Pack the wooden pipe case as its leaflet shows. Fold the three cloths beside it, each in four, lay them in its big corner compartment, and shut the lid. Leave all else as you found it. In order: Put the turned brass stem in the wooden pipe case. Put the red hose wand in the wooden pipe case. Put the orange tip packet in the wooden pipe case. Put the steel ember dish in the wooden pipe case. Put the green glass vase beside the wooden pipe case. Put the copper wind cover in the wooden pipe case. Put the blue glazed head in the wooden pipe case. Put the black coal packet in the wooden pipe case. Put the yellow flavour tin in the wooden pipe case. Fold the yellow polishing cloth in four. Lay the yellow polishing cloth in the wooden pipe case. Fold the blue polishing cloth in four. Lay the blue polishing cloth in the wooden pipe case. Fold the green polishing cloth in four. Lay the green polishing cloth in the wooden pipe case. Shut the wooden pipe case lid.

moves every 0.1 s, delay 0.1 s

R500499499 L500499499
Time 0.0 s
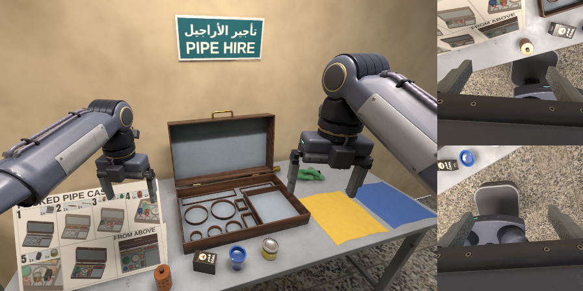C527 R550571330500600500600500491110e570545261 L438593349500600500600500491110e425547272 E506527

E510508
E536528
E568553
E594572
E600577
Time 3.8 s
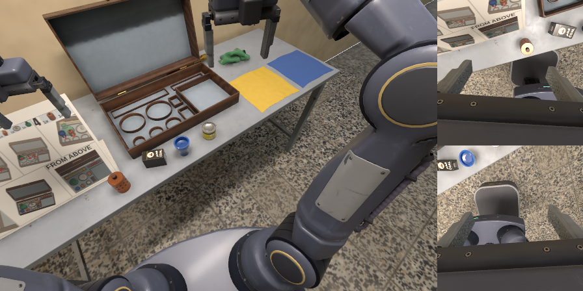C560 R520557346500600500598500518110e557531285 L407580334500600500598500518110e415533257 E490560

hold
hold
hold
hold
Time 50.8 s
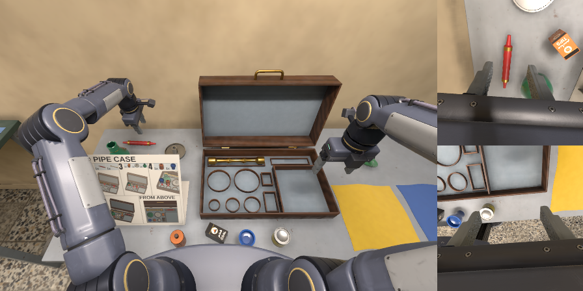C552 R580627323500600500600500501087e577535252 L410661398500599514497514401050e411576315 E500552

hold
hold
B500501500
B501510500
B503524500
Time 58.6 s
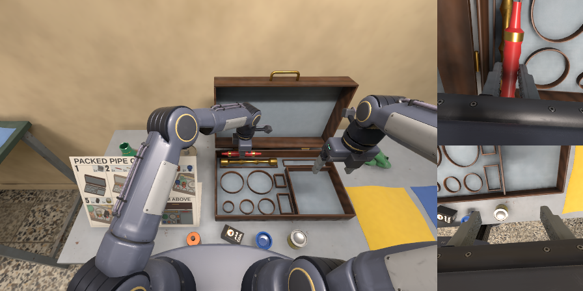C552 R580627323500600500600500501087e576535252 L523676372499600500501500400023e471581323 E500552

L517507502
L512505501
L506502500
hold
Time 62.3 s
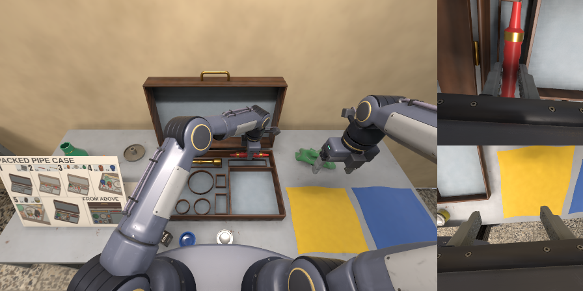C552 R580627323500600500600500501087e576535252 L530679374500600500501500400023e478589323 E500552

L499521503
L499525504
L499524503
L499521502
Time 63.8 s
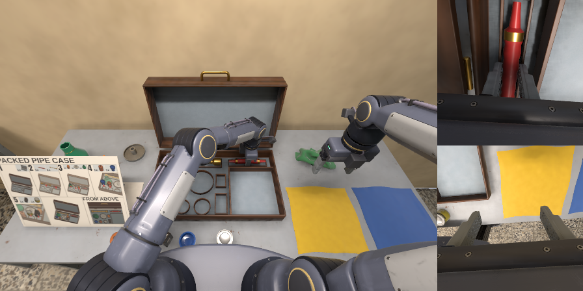C552 R580627323500600500600500501087e576535252 L530695376500600500501500400023e481600325 E500552

L500503499
L499502499499500499500
L499499499500500500500
hold
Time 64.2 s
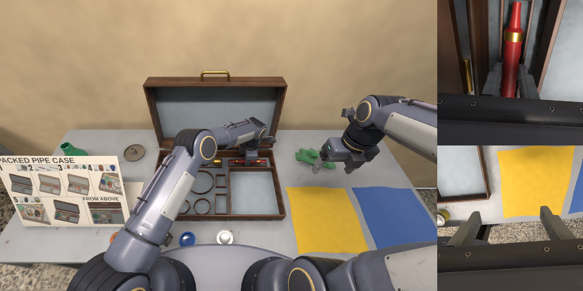C552 R580627324500600500600500501087e576535253 L530695376500600500501500400023e481602325 E500552

hold
hold
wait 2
L499499499500500499510
L499499499500500499507
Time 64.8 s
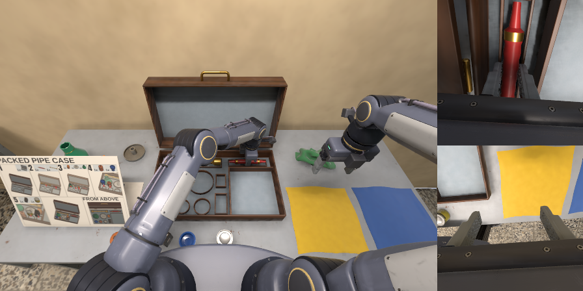C552 R580627323500600500600500501087e576535252 L530695376500600500501500400023e481601325 E500552

hold
hold
hold
hold
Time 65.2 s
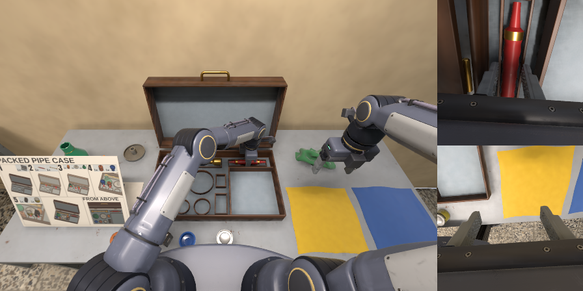C552 R580627323500600500600500501087e576535252 L530695376500600500501500400031e481601325 E500552

hold
hold
L499492499
L499485499
L499475499
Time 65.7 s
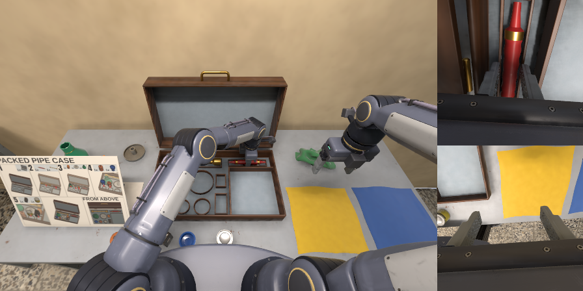C552 R580627323500600500600500501087e576535252 L530695376500600500501500400030e481600325 E500552

L499472498
L499471498
L499476498499501501500
L499481499
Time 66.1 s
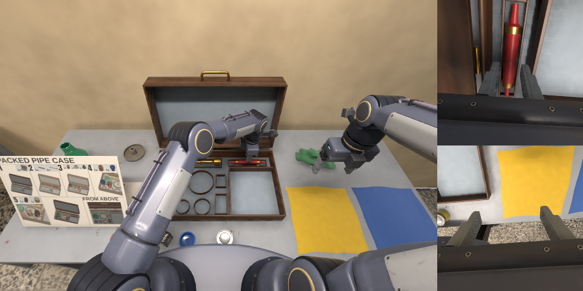C552 R580627323500600500600500501087e576535252 L530683375500600500501500400030e479592324 E500552

L499488498
L499493499
hold
hold
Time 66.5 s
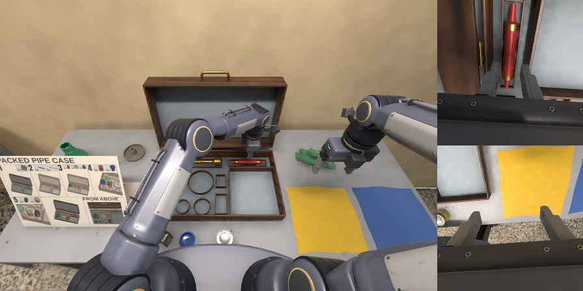C552 R580627323500600500600500501087e576535252 L530679375500600499501499400030e479590323 E500552

hold
L492495497500499500500
L483490495501498500500
L473483492501497499500
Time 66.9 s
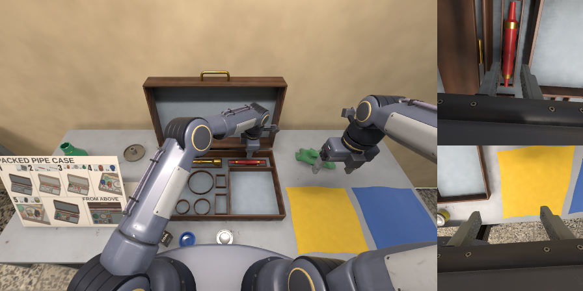C552 R580627323500600500600500501087e576535252 L527677375499600500502500400030e476587323 E500552

L466479490500497499500
L459477490500496500500
L453477490500495500500
L450481492500494500500
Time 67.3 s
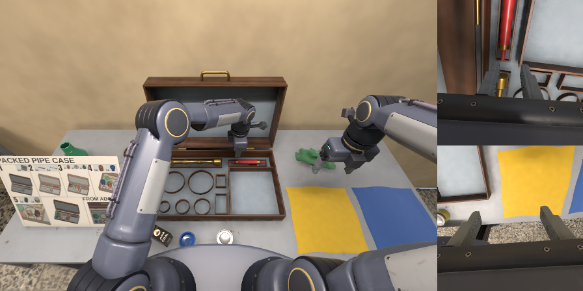C552 R580627323500600500600500501087e577535252 L514669371500600500506500400030e467576322 E500552

L447484494500493500503
L446489496500493500500
L446491497500493500505
L446494498499492500500
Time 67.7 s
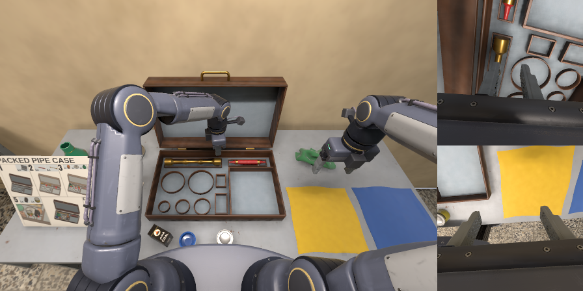C552 R580627324500600500600500501087e577535253 L492664369500600501516501401034e452564317 E500552

L444495499499492500500
L444497500500492500500
L445497500500492500503
L446497500500492500500
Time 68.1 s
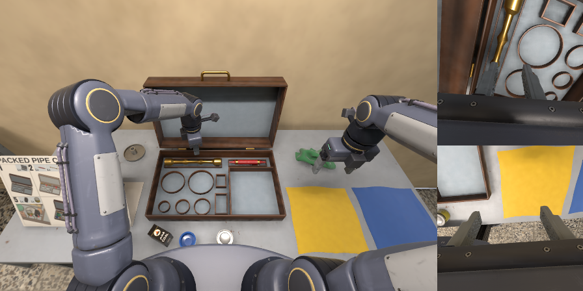C552 R580627324500600500600500501087e577535253 L470662369501600500527500404038e438559313 E500552

L445496500500492501500
L446496500500492501500
L445497499500492500504
L444497499500492500500
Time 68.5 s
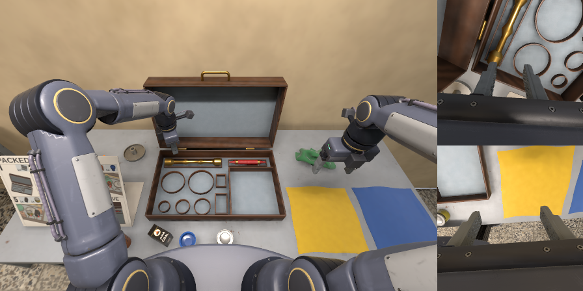C552 R580627324500600500600500501087e577535253 L448661369500600500538500408042e428557309 E500552

L446497500500492500500
L446496500500492500500
L446497500500492500504
L446497500500492500500
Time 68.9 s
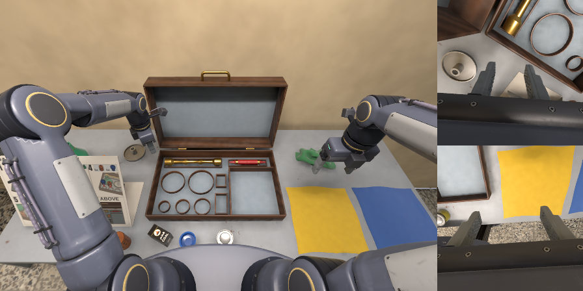C552 R580627324500600500600500501087e577535253 L425660369501600500549500413046e418557304 E500552

L445497500500492500500
L445498500500492500500
L445500499500492501504
L448504500500492501500
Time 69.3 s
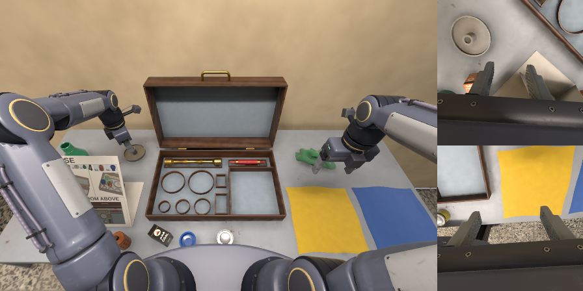C552 R580627324500600500600500501087e577535253 L403659369501600500558500419050e410559302 E500552

L448508500500492500500
L448514500500491500500
L451520500500491500503
L460523501501492500500
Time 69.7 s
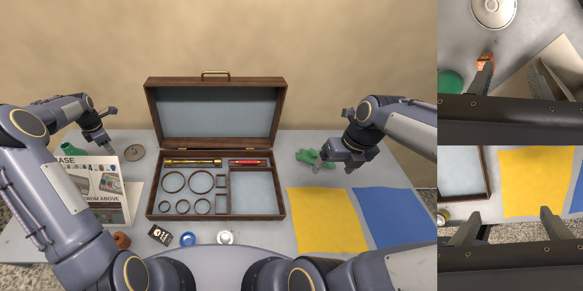C552 R580627324500600500600500501087e577535253 L381664369501600500568499426053e403566303 E500552

L466524500501493501500
L472522500500495501500
L477518500500496501500
L484513500501497500500
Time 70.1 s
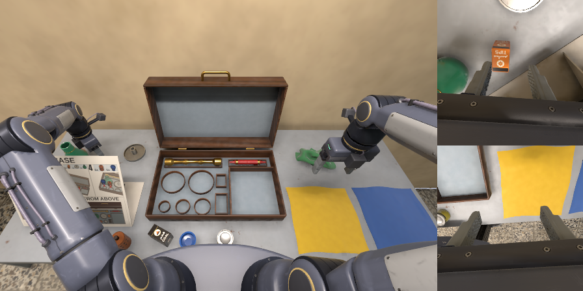C552 R580627324500600500600500501087e577535253 L368673369500600500574500433053e397577306 E500552

L489509499501497500500
L494504499
hold
hold
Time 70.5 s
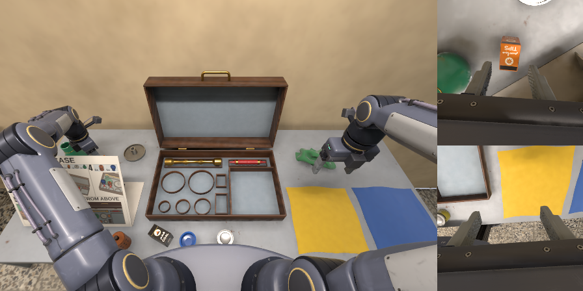C552 R580627324500600500600500501087e577535253 L363677369500600501576500435053e395582307 E500552

hold
hold
L502499500
hold
L502499499
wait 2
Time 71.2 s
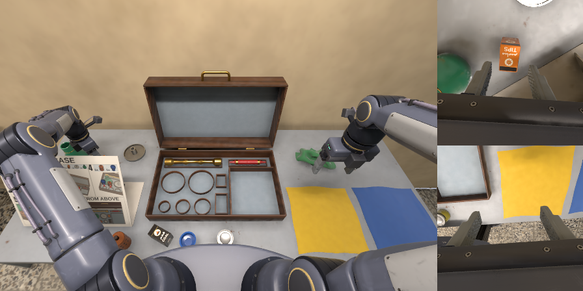C552 R580627324500600500600500501087e577535253 L364677369500600501576500435053e395582307 E500552

hold
L500504499
L500511500
L500519500499501500500
L500523500499501500497
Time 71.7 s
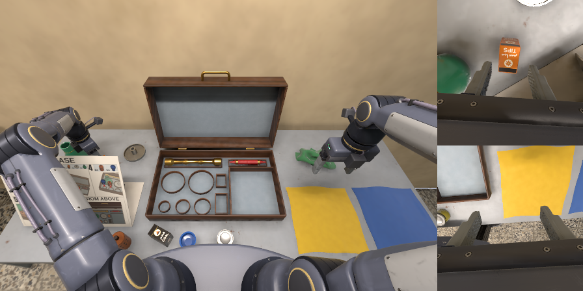C552 R580627324500600500600500501087e577535253 L364679370500600501576500435053e395583307 E500552

L500522500
L500518500500501501500
L500513500
L501510499
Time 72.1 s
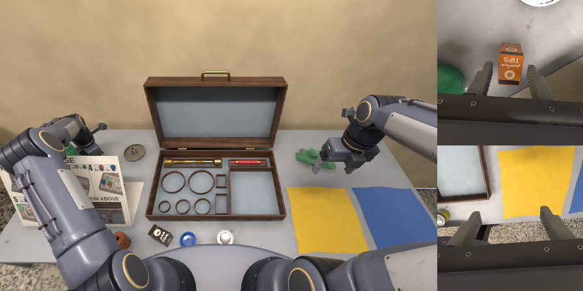C552 R580627324500600500600500501087e577535253 L364688370500600499575499434050e394589310 E500552

L500504499
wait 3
L501499499500500500497
hold
hold
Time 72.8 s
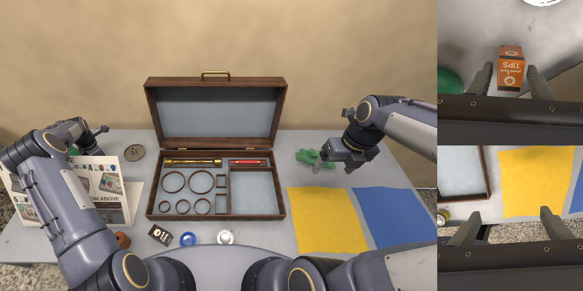C552 R580627324500600500600500501087e577535253 L364691370500600499575500434050e394591310 E500552

hold
L500499499500500500497
hold
L500499499500500500497
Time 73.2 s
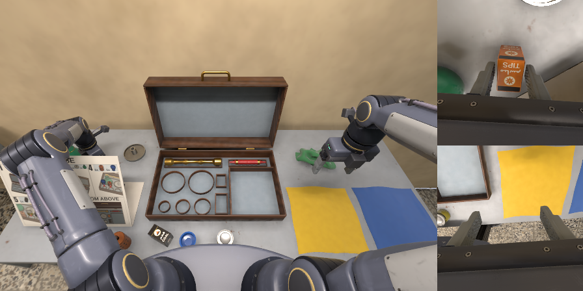C552 R580627324500600500600500501087e577535253 L364691370500600499575500434044e394591310 E500552

hold
L501499499501500500497
hold
L500499499500500500497
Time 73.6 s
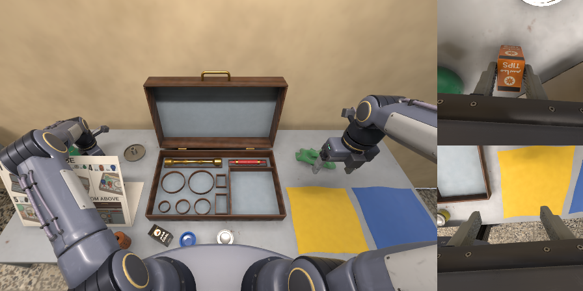C552 R580627324500600500600500501087e577535253 L364691370500600500575500434038e394591310 E500552

hold
L501499499500500500497
hold
L501498499500500500497
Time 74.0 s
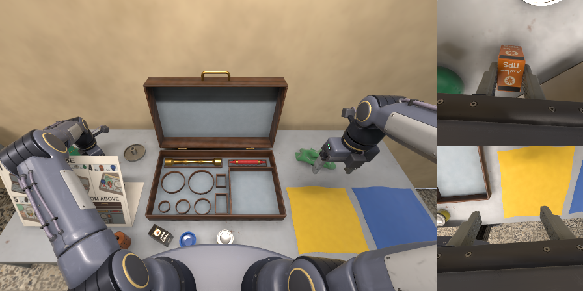C552 R580627324500600500600500501087e577535253 L364691370500600500575500434033e394591310 E500552

hold
L500499500
hold
hold
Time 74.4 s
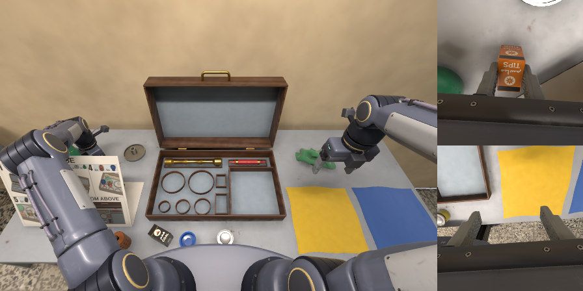C552 R580627324500600500600500501087e577535253 L364691370500600499575500434033e394591310 E500552

hold
L501490499
L501480499
L502469500
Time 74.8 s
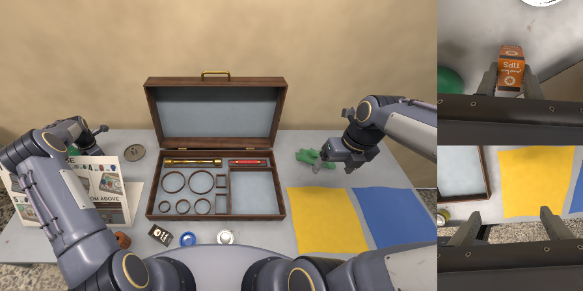C552 R580627323500600500600500501087e577535252 L364687370500600499575500434033e394589310 E500552

L503461500
L506453500501499500500
L512450499
L523455498500497500500
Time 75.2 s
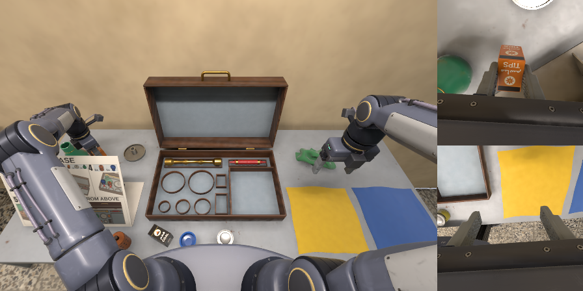C552 R580627324500600500600500501087e577535253 L366670370500600500576500435033e397577306 E500552

L535464497500495500500
L545476495500494500500
L550486494500493500500
L551492494500493499500
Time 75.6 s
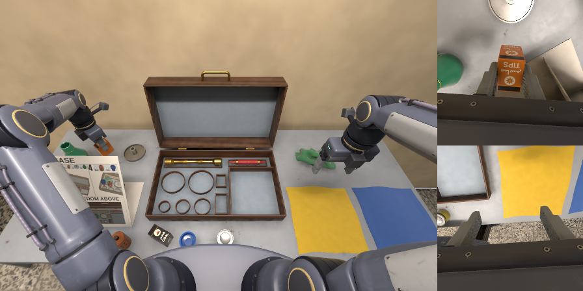C552 R580627324500600500600500501087e577535253 L380660370500600501580501440033e402567303 E500552

L553493495500493499500
L553493494500493500500
L552493494500493500500
L552494494499492500500
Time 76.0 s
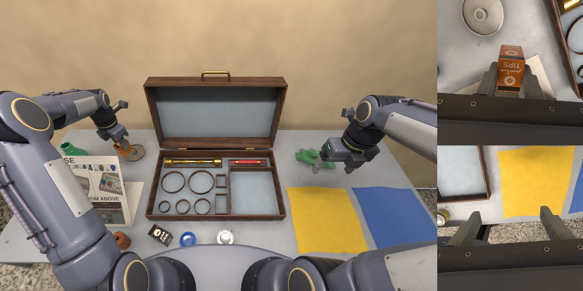C552 R580627324500600500600500501087e577535253 L402657368500600501586501448033e411558301 E500552

L552496494499492499500
L553498492500493499500
L551500491500493500500
L551502490500492500500
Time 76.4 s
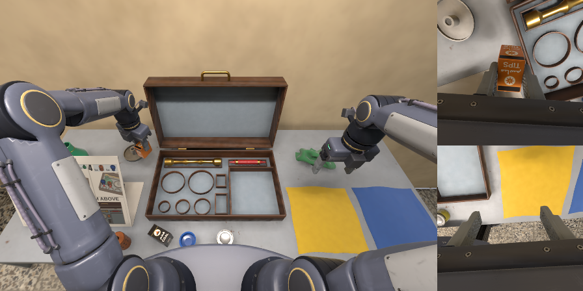C552 R580627324500600500600500501087e577535253 L426656365500600500591500459033e422552301 E500552

L552505490500492500500
L550506490500492499500
L551508489500492499500
L550508488500492500500
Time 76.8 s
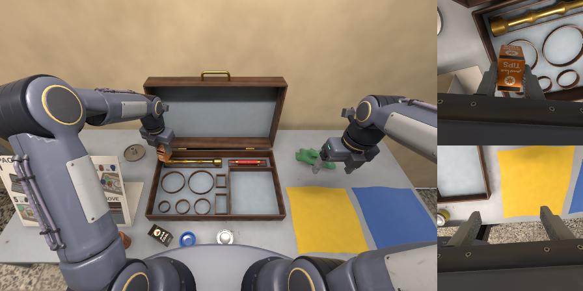C552 R580627324500600500600500501087e577535253 L444658362500600500595500469033e429550302 E500552

L551508488500492500500
L550508489500492499500e525502507
L550508489500492499500e526503507
L550508489500492500500e530504506
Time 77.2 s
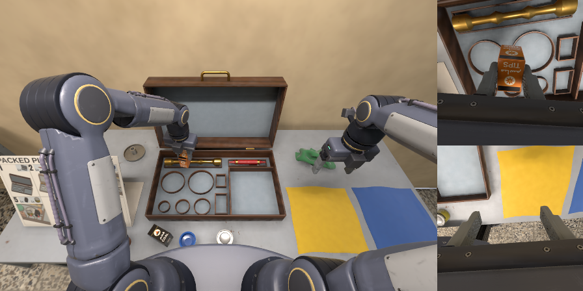C552 R580627324500600500600500501087e577535253 L468662357500600500598500482033e443551305 E500552

L551508489500492500500
L550510489500492500500
L548513488500492499500
L540518490500493499500
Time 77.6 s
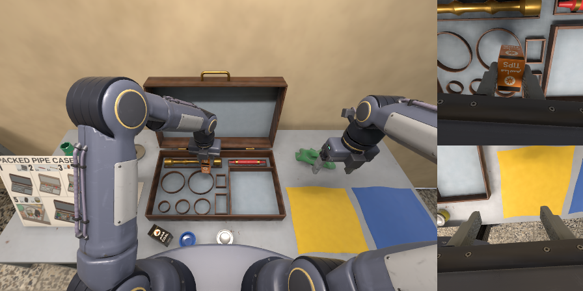C552 R580627324500600500600500501087e577535253 L486666354499600500600500491033e453552307 E500552

L531523493500494499500
L518525496500496500500
L509524497501497500500
L504519498501498500500
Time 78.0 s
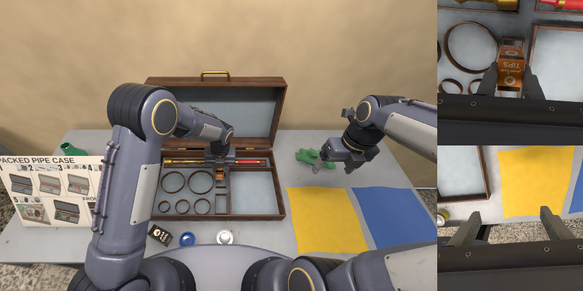C552 R580627324500600500600500501087e576535253 L498676352500600500600500499033e465558310 E500552

L502513498
L501507499
hold
hold
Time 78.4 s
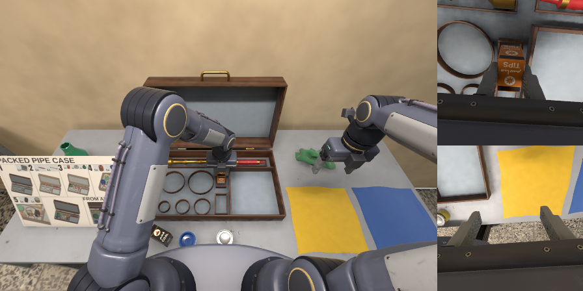C552 R580627324500600500600500501087e576535253 L499681351500600500600500501033e468561312 E500552

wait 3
L497500499
hold
L498500499500499500500
hold
